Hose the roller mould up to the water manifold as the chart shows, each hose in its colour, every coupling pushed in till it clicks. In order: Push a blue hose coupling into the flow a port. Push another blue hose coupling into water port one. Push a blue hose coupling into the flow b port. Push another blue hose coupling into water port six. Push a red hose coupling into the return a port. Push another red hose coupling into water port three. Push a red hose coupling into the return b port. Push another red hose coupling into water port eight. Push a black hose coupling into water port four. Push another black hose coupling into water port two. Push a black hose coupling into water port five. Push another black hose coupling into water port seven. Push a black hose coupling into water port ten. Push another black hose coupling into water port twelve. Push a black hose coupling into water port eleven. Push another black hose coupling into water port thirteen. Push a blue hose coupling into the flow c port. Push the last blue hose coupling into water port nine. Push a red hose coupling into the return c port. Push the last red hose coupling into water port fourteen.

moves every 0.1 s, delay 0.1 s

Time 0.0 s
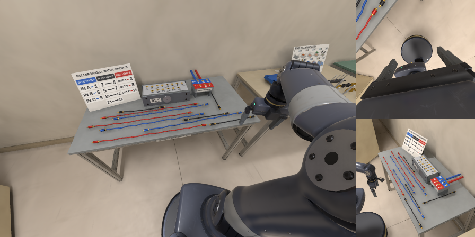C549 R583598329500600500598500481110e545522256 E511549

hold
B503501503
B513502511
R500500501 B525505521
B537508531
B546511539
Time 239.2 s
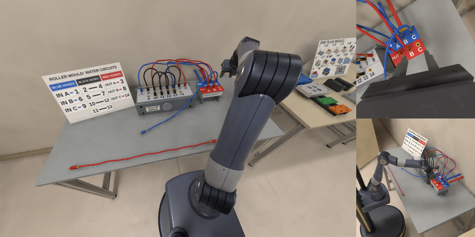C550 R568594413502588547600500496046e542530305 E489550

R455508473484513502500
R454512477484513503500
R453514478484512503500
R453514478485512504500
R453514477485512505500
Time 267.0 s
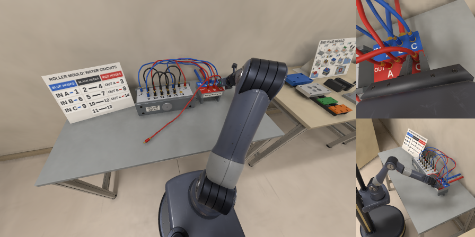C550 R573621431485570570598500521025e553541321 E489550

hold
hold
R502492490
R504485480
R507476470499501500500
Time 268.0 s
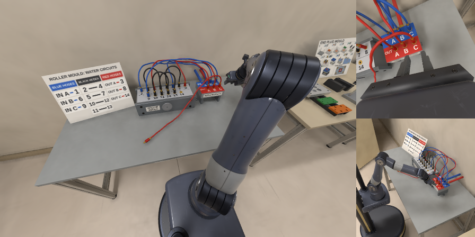C550 R577599407494582557599500511040e546528300 E489550

R476479461483510499500
R463493466483510499500
R454504471482510500500
R451510475482510501500
R450514477483510502500
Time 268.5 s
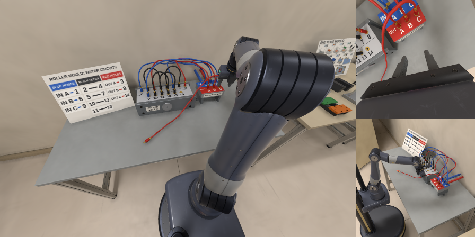C550 R558596390502595530600500492046e537525292 E489550

R449515477483510502500
R450515477483510503500
R450515478483510504500
R449516478483510505500
R448516478483510505500
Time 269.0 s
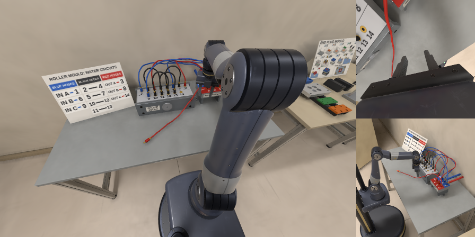C550 R531604377500600499596500473046e532526296 E489550

R450515478484510506500
R450515478484510506500
R449515477484510507500
R448515477484510508500
R449515477485510508500
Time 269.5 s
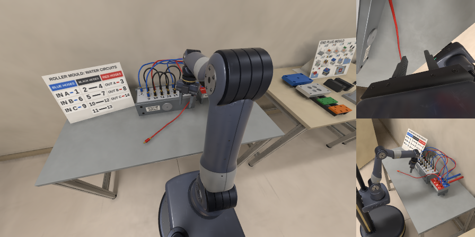C550 R504612365486595471590500456046e526529304 E489550

R450515478485510509500
R450517478485510510500
R451520478486510510500
R454526479487510510500
R459530482487510510500
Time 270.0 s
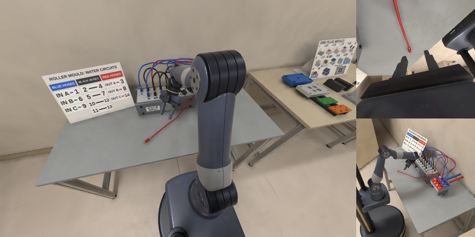C550 R478623354465581452580500441046e519533312 E489550

R470531487490508509500
R481529491493506507500
R490522495
R495514497498502502500
R498507498
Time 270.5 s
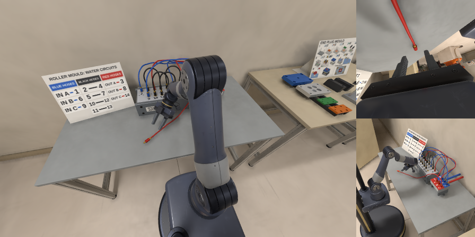C550 R468636350453571447575500433046e516539320 E489550

hold
hold
hold
R495503493501501500484
R488506486501502500500
R481510480500503500500
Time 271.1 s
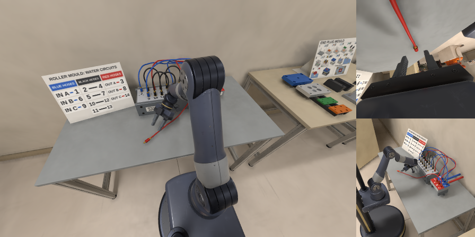C550 R466638348452571448574500432037e514539319 E489550

R477513477500504500500
R478518477500503500500
R483520481500503500500
R490519488
R496515494
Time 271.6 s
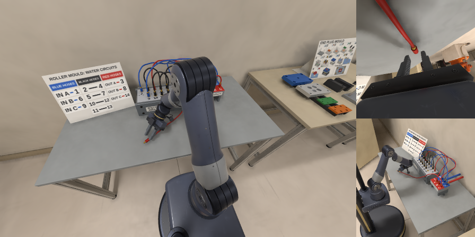C550 R455647337449571451570500428030e508540318 E489550

R499510498
R500505499
R501502500
hold
hold
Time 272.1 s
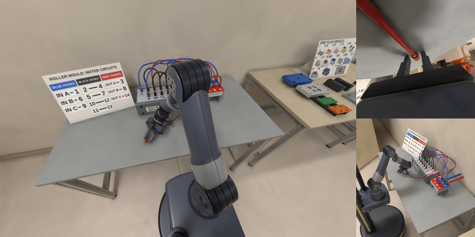C550 R454650336449570451570500428030e507541320 E489550

R501501500500500500470
hold
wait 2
R501501498500500499500
hold
hold
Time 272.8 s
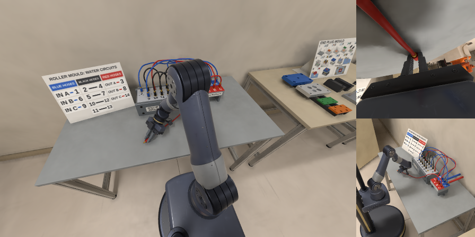C550 R454650336449570451569500428016e507541320 E489550

R501501499
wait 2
R501489499501499499500
R501476499502498498500
R501463499505496496500
R501455500507494493500
R501449501510491491500
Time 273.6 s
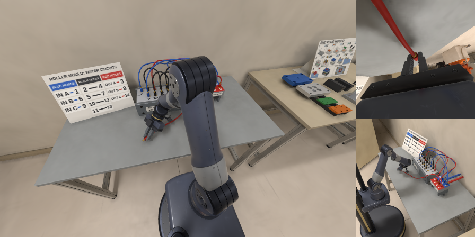C550 R455639336454575453572501431015e510534309 E489550

R502448503511490490500
R504447506512490490500
R505448510513490490500
R508450515513489491500
R510452519513489492500
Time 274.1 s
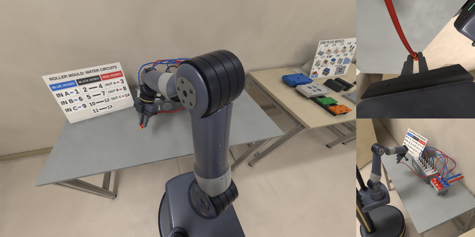C550 R456611340478591466584500446015e515527294 E489550

R512454523514490492500
R513457526514490493500
R514458528514490493500
R515459530515490493500
R515459531516489494500
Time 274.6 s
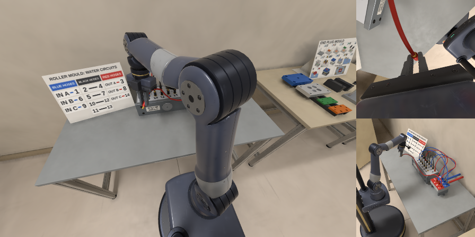C550 R463586354495599488593500463015e515526292 E489550

R516460531516489495500
R516459530515490496500
R516459530516490496500
R515459531516490497500
R516459532516489497500
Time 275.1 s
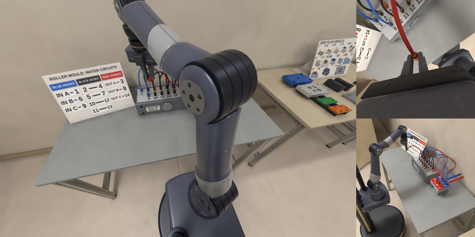C550 R471564370503598517598500482015e516526293 E489550

R517463534517490498500
R518469536517490499500
R519481541517490499500
R520497545516490500500
R519514544516489501500
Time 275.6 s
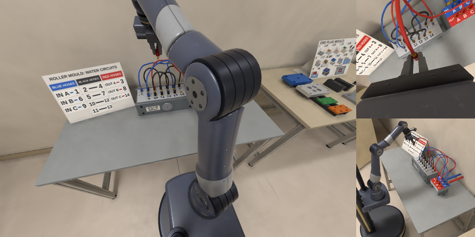C550 R480549391499589546600500501015e519526294 E489550

R517527539517489501500
R515535536517490502500
R513538533514491503500
R514542533510494502500
R514543532505497501500
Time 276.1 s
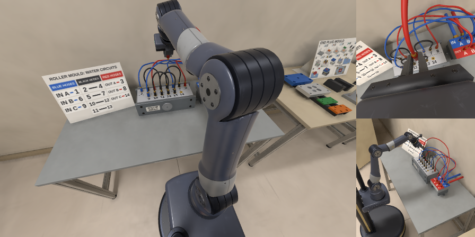C550 R488565412487572568598500520015e524525294 E489550

R515545528502499501500
R518548522
R520549510
R521550498
R520548487
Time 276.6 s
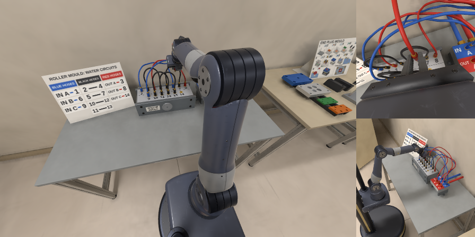C550 R497591423485570570598500521015e525528303 E489550

R519547482
R513539484
R508533489
R505523494
R502514497
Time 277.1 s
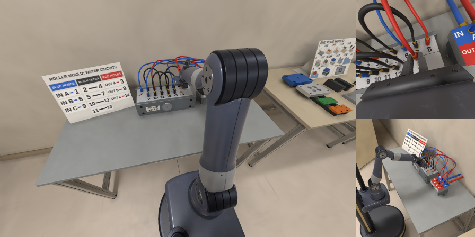C550 R504613417485570570598500521015e526529304 E489550

R501506499
R500503499
hold
hold
hold
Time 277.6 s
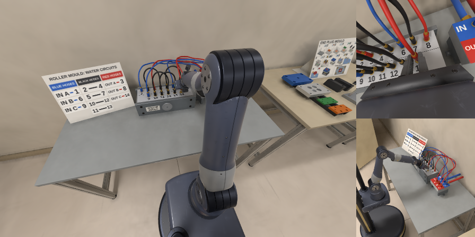C550 R505615417485570570598500521015e526529305 E489550

hold
hold
R501503499
R501506499
R501507500
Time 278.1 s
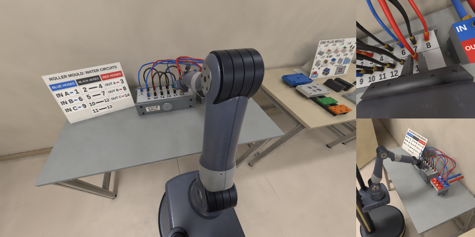C550 R505617416485570570598500521015e526530306 E489550

R501505500
R500505499
R500505499
R500505500
R501506500
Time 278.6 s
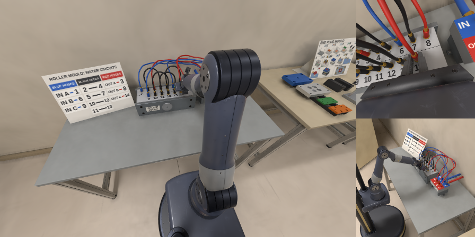C550 R505619417485570570598500521015e525530307 E489550

R501506500
hold
hold
R500507500
R500512500
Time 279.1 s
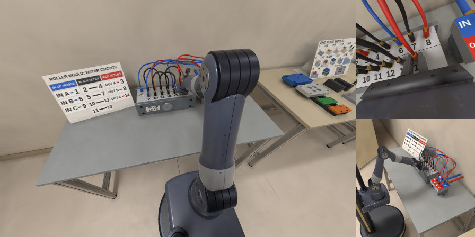C550 R505620417485570570598500521015e525530308 E489550

R500515500
R501516500
R501512500
hold
R501509500
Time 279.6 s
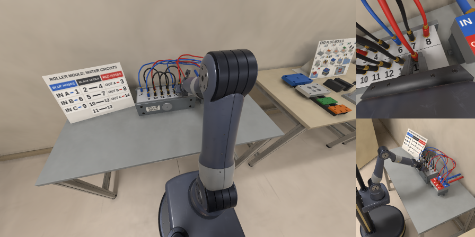C550 R505622417485568572598500521015e525531309 E489550

R501507500
R501506500
hold
hold
R500503499
R500500499498500499510
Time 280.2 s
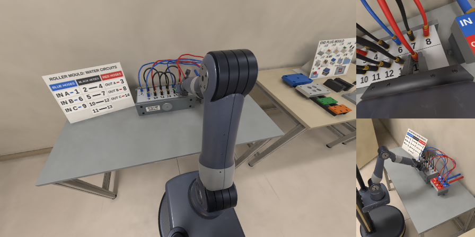C550 R505622417485569571598500521015e525531309 E489550

R500499499
hold
hold
hold
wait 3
R501500499
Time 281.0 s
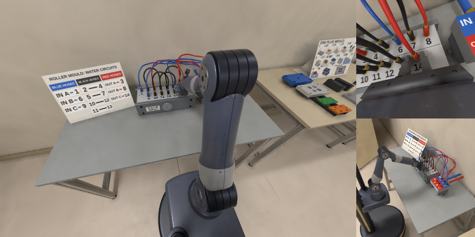C550 R505622416485570570598500521025e525531308 E489550

hold
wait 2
R503493490
R506486480
R512477471
R517473466
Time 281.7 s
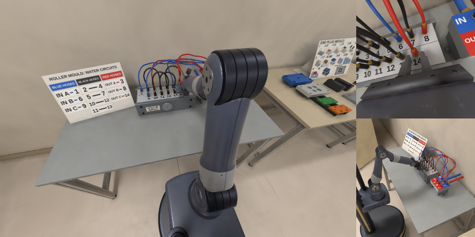C550 R507616409485570570598500521025e527527299 E489550

R522469464
R525468465500500500540
R528467466500500500540
R529467467500500500538
R525473472
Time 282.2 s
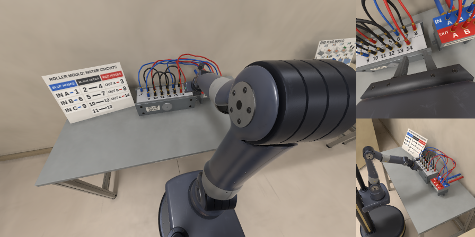C550 R521599390485570570598500521050e532522273 E489550

R520479478499500500500
R514486486
R508491492
R505496496
R502498499
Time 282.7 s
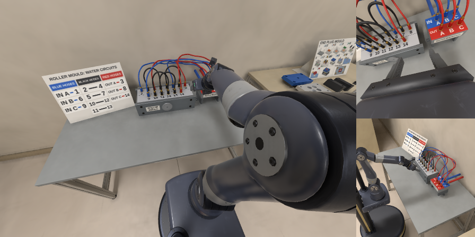C550 R527592383485570570598500521070e532522263 E489550

hold
hold
hold
hold
hold
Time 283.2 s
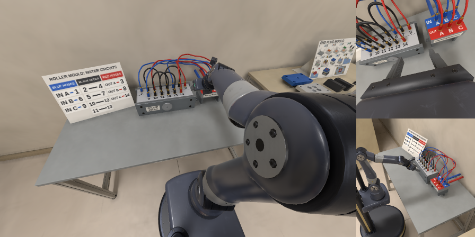C550 R527592383485570570598500521070e532522263 E489550

hold
hold
hold
hold
hold
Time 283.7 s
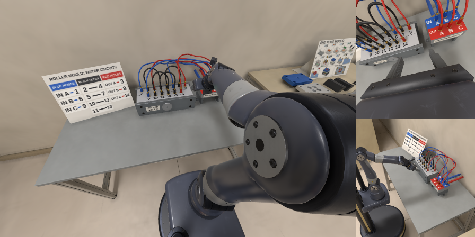C550 R527592383485570570598500521070e532522263 E489550

done
